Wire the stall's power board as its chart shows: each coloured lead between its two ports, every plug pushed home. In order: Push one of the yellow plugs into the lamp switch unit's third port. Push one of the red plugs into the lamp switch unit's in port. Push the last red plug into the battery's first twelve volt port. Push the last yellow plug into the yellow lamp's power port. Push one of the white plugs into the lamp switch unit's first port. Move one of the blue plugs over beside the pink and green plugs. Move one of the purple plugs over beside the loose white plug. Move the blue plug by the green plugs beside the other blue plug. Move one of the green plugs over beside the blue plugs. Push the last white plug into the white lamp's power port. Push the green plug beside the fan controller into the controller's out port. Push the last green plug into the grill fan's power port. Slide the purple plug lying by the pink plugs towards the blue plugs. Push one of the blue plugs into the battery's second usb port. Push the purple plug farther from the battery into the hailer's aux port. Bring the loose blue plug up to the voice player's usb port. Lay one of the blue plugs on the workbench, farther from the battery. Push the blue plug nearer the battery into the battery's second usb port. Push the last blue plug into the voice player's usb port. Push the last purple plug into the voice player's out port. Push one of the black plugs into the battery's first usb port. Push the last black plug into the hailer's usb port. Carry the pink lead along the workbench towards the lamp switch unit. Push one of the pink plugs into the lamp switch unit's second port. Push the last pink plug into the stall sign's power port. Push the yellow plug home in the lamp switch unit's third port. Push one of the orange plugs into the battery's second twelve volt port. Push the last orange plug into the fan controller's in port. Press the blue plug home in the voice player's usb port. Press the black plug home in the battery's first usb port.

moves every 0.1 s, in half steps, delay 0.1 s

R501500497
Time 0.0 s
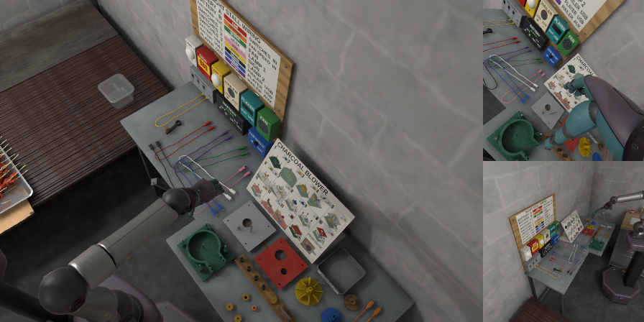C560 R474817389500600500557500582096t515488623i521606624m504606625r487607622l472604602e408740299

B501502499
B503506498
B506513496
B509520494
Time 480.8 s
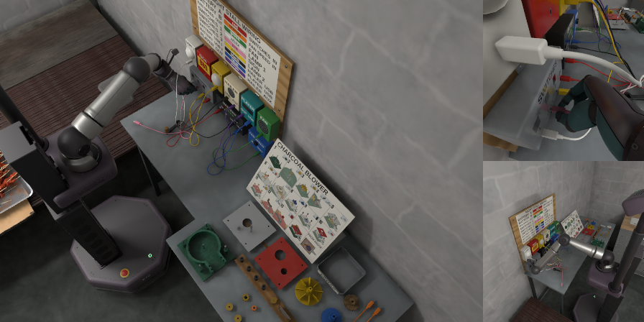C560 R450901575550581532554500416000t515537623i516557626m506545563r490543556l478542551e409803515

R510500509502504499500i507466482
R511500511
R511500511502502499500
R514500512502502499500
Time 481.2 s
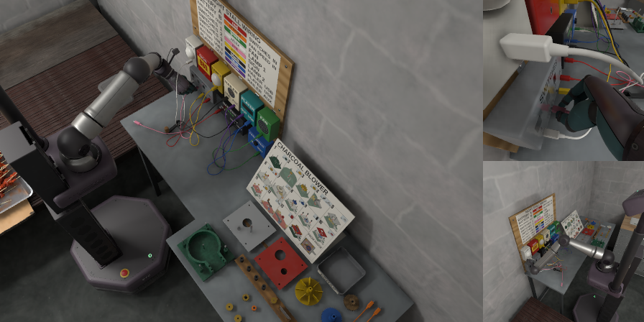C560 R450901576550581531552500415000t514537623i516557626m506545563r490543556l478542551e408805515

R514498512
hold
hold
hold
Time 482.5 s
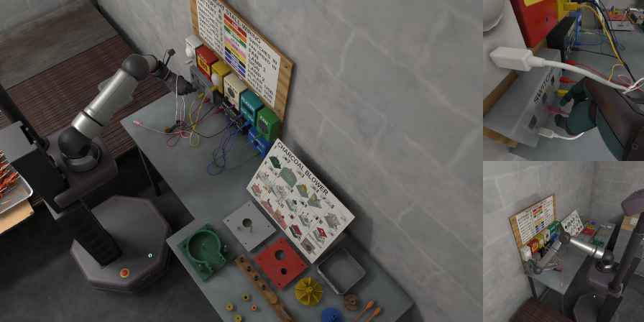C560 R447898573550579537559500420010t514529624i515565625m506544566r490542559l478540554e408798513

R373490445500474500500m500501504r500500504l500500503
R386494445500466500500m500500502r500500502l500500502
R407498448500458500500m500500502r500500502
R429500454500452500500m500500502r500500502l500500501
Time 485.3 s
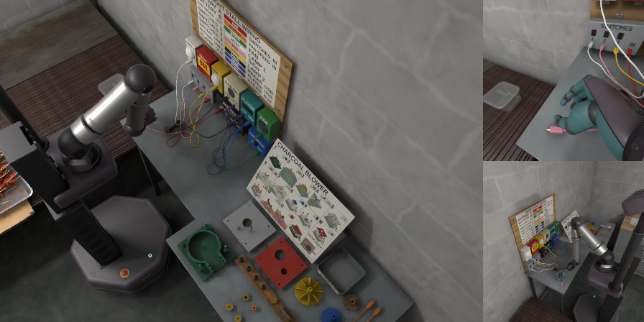C560 R390902535454579541566500575010t514529624i515564625m507544574r490540566l479539560e421780483

R484506478500468500500
R490504487500480500500
R494502492
hold
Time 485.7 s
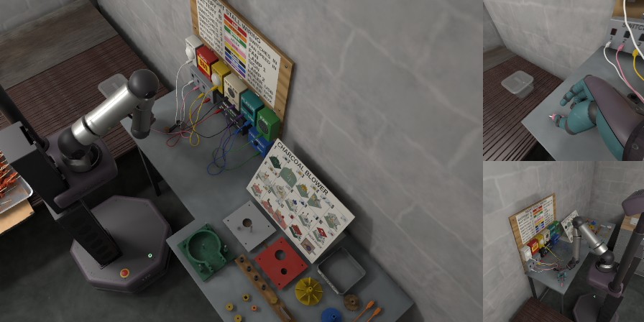C560 R387903531447579531550500587010t514529624i515564625m507544574r490540566l479539560e423781479

R499500498500498500500
hold
hold
R500518496
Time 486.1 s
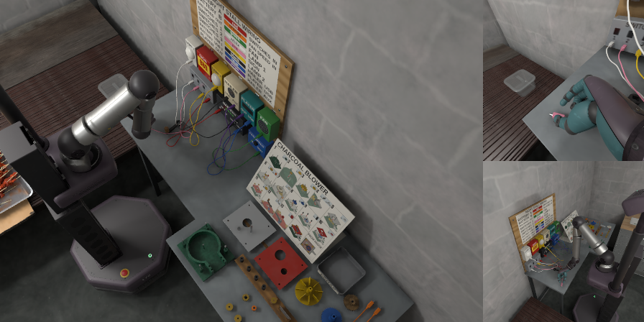C560 R387904531446579530548500588010t514529624i515564625m507544574r490540566l479539560e424781478

R503536492
R500546494
R495544498
R494530500
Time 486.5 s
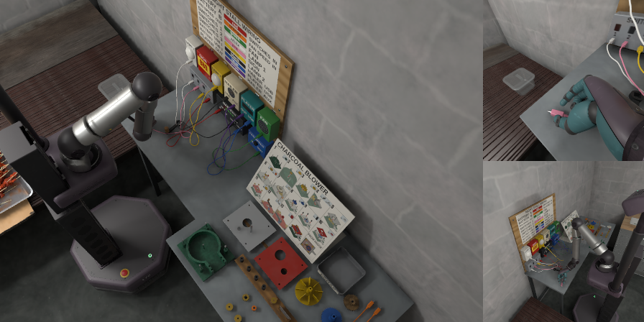C560 R387908530446579530548500588010t514529624i515564625m507544574r490540566l479539560e426785479

hold
hold
hold
hold
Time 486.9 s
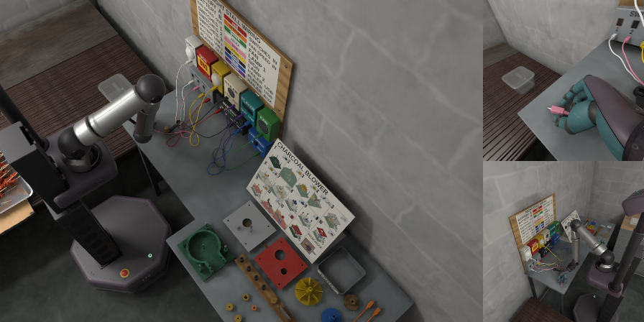C560 R387911531446579530548500588009t516529624i515564625m507544574r490540566l479539560e428789481

Rt498505500i500495500
hold
Rt499506500i501494500
Rt499506500i501493500
Rt499506499i501493499
Rt498507499i500492499
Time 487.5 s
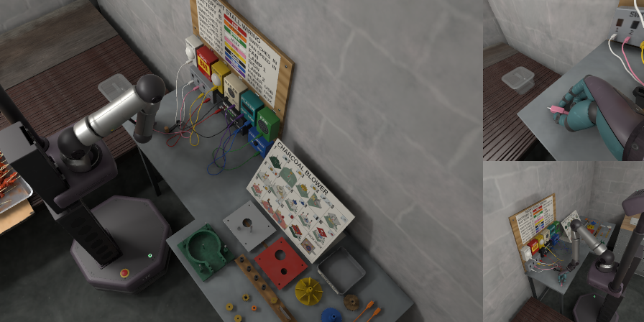C560 R387911531446579530548499588003t517533625i516560626m507544574r490540566l479539560e428789481

Rt498506498i500493498
Rt499515495i502484494m500500498r500501498l500501498
Rt501524490i505475489m500500497r500500497l501500497
Rt502526489i506472487m500500497r500500497l501501497
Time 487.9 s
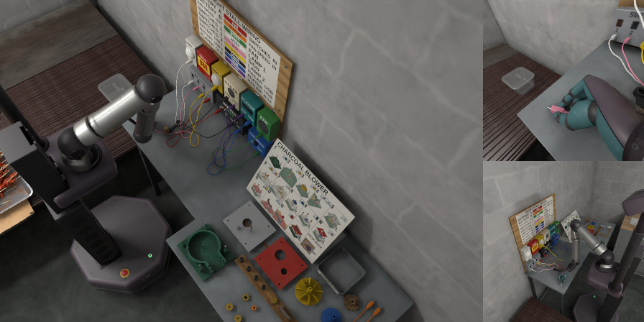C560 R387911531446579531548499588000t517536625i516558626m507544573r490540565l478539559e428789481

Rm500500497r500500497l501501497
Ri505473487m500500497r500500497
Rm500500497r500500497l500500498
hold
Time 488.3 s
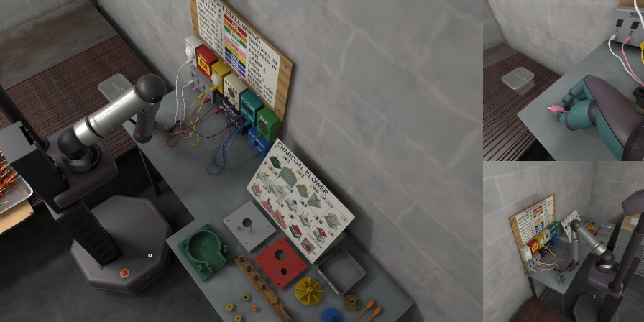C560 R387911531446579531548499588000t517537624i516557626m507544569r490540561l479540555e428789481

Rt501525489m500500497r500501497l500500498
hold
R496492495m500500497r500501498l500501498
R496468495
R505436491501508502500m500501498r499501499
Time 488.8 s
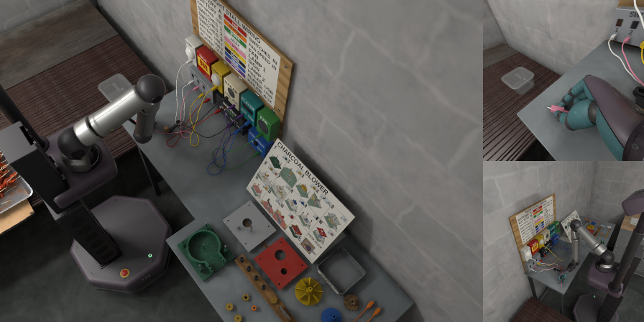C560 R387911531446579530548499588000t517537624i517557626m507544565r490541558l479540552e428789481

R523404482503520503500t501518493i503479491m500501498r499501499l500501499
R539384473504534505500t500511496i501486495
R551372466504542505500i502486495r500501499
R554368463505548507500t501514496i503485495
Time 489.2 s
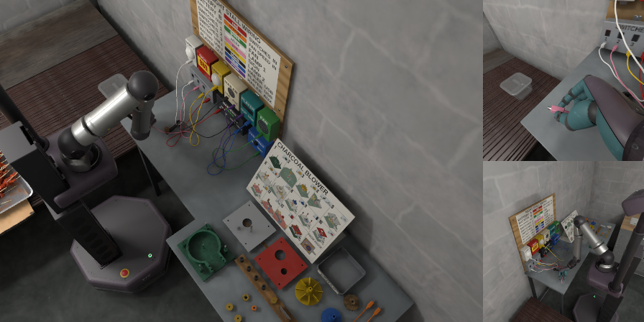C560 R390899529448578535555499583000t516536625i516557626m507545563r490542556l478542551e422777474

R556366462505548507500t501517494i503483493
R554372464505550507500t502520493i503480492
R553384471504550505500t502522491i503478490
R549404482503552503500t503524490i505476489
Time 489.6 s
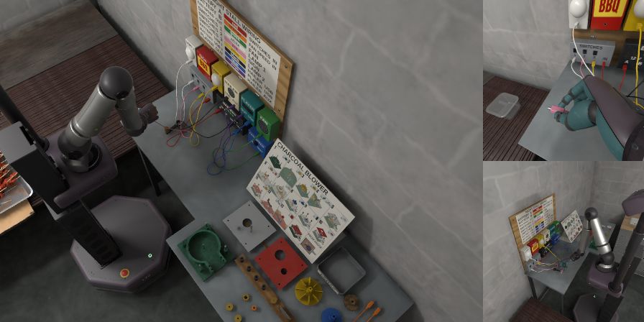C560 R399878524457575549575500566000t516536625i516557626m507545562r490543556l478542551e405756460

R545426494503552503500t503526489i504473487
R542446502503552501500t503519493i501480491
R541458509503552501500t502512496i502487495
R540464514500552500500t502513496
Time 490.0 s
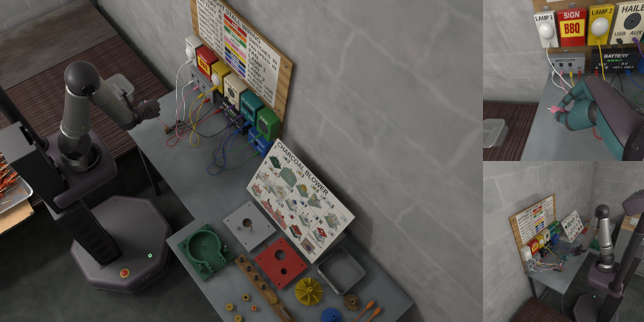C560 R407865523471574561590500543000t516536624i516557626m507545562r490543556l478542551e385745455

R539466516500552500500
R539466516500552500500t502516495i503484494
R537466515500554500500t502515495i502485495
R538466514500554500500t502517494i503483494
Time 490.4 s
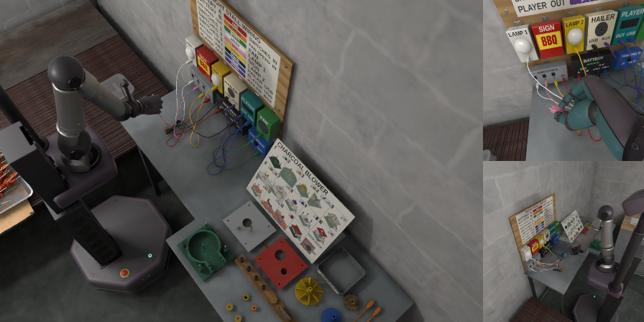C560 R414859526489574567599500516000t516536625i516557626m507545562r490543556l478542551e375742457

R537468517500554500500t503519493i504480492
R539472521500552500500t503522491i504478490
R541478526500552500500t502519493i501480491
R546490533501552502500t503517494i499482492
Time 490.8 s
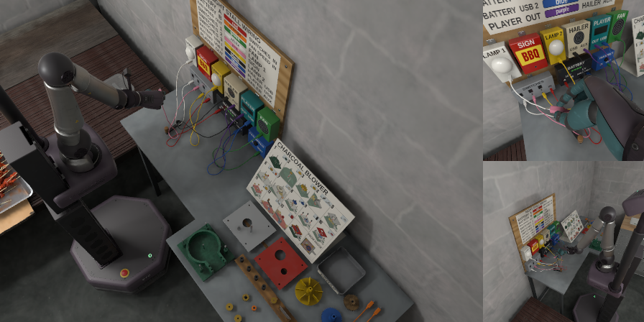C560 R421854529509574567599500487000t517536625i521557626m507545562r490543556l478542551e368741459

R552502541501552502500t503513496i502487495
R555512549501552502500
R558518556498550501500t501513496i501486495
R559522560498550501500
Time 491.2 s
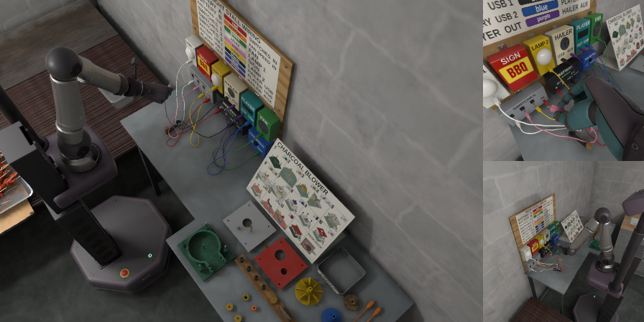C560 R430853535526573563592500461000t518536625i517557626m507545562r490543556l478542551e373743468

R560524562500550500500
R561524563500548500500
R564524566500548500500
R568524565500542500500
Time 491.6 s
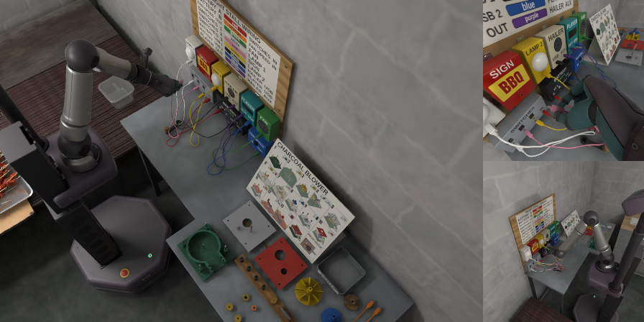C560 R440857545542574553578500438000t518536625i517557626m507545562r490543556l478542551e382750482

R572526563500534500500
R569522558500522500500
R564518549500514500500
R550510536t501514495i501485494
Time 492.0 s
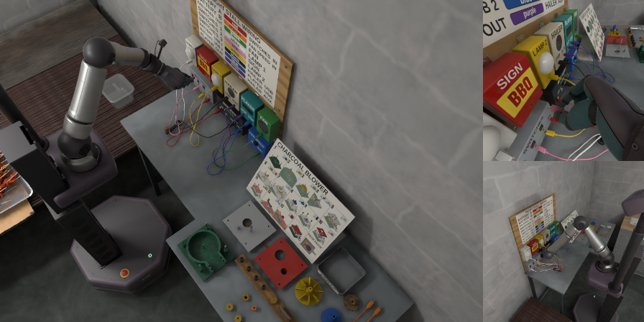C560 R451861555551574543564500423000t518536625i517557626m507545562r490543556l478542551e390761495

R530504520502504499500t501513496i501486495
hold
hold
hold
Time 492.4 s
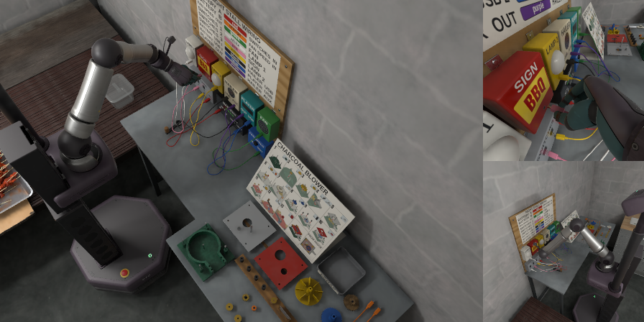C560 R458863560553574541562500421000t518536625i516557626m507545562r490543556l478542551e393765498

hold
R502498499497498503500
R503496501495498509500
R503496503492498512500
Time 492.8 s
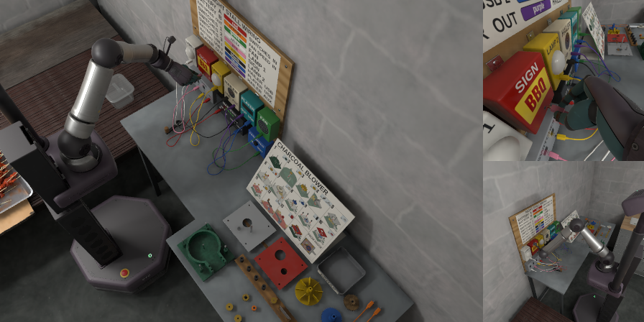C560 R458862560553574542562500421001t518536625i516557626m507545562r490543556l478542551e393765498

R504496505490498513500
R504498505488496514500
R505496502488496514500
R504498500
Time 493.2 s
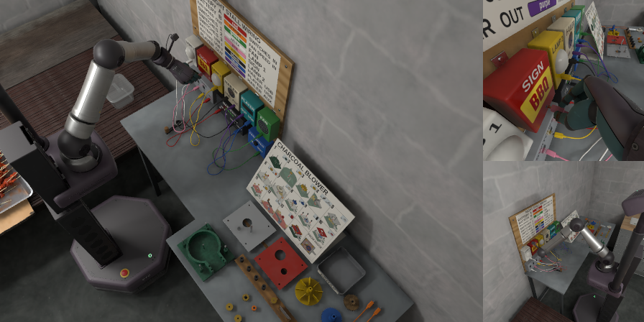C560 R458862561547579538563500422000t518536625i516557626m507545562r490543556l478542551e395766498

R504498500496500506500
R505498502
R506498504
R506498504500508500500
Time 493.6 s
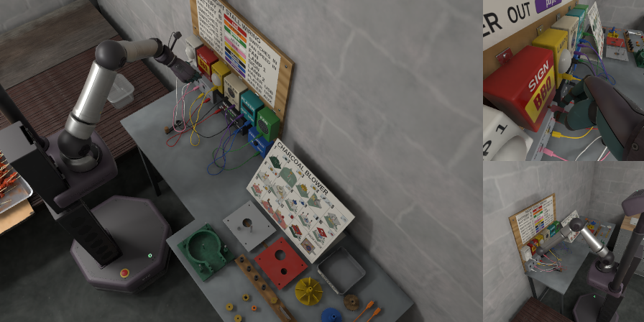C560 R459862562543583536563500423000t518536625i516557626m507545562r490543556l478542551e396766497

R505498507500514500500t501514495i503485495
R505500507500518500500t501517494i503483493
R506498508502516499500t502519493i504480492
R508500508502512499500t503521492i504477490
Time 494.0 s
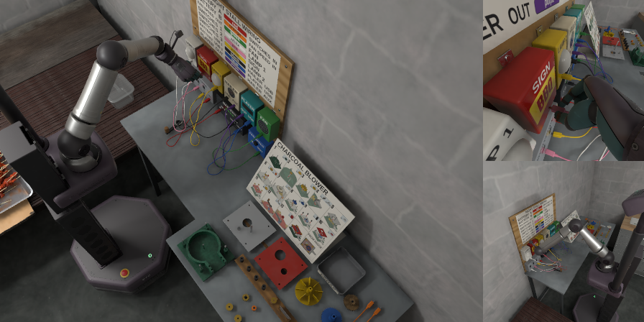C560 R460862562545583533559500419000t516536625i516558626m507545562r490543556l478542551e397768499

R508498508t504523491i503475489
Rt505525489i501472486
R504500505t507525489i504472487
Ri505473487
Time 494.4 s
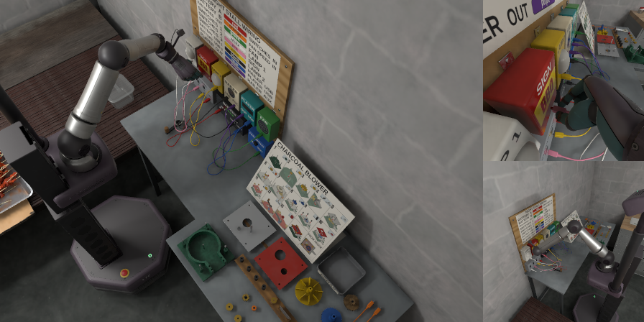C560 R460862563547583531554500416000t514537624i516557626m507545562r490543556l478542551e397770501

Ri505473488
hold
hold
Rt508530486i507467482
